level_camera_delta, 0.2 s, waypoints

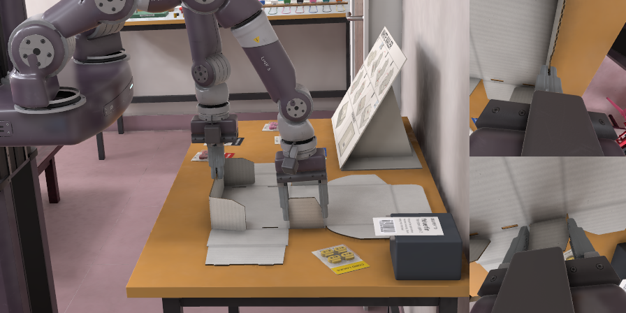R 106 612 1415, 6 100 1, 99 -6 -9, 65. L -69 579 1577, 0 100 0, -100 0 9, 3. Base. Camera 652, -2 33 94, 100 5 0

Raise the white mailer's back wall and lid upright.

R494498499499500488492 L500509500500500500498 B500500500
